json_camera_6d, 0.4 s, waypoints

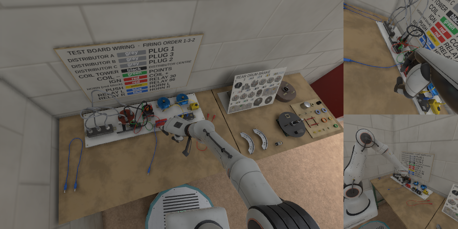R -9 129 912, -12 44 89, -82 -55 17, 9, tips 25 45 155, 25 88 157, 9 62 105, -14 57 94, -30 56 84. Base. Camera 989, 11 -43 -89
{"arm": {"position": [-0.009, 0.129, 0.912], "rotation": [-0.566, 0.709, -0.422, -0.817, -0.553, 0.166], "gripper": 0.009, "thumb": [0.025, 0.045, 0.155], "index": [0.025, 0.088, 0.157], "middle": [0.009, 0.062, 0.105], "ring": [-0.014, 0.057, 0.094], "little": [-0.030, 0.056, 0.084]}, "base": [0.000, 0.000, 0.000]}

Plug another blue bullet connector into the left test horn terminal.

{"arm": {"position": [-0.099, 0.255, 0.899], "rotation": [-0.266, 0.701, -0.662, -0.943, -0.331, 0.028], "gripper": 0.009, "thumb": [0.025, 0.045, 0.154], "index": [0.025, 0.089, 0.157], "middle": [0.009, 0.061, 0.105], "ring": [-0.014, 0.057, 0.093], "little": [-0.030, 0.056, 0.084]}, "base": [0.000, 0.000, 0.000]}
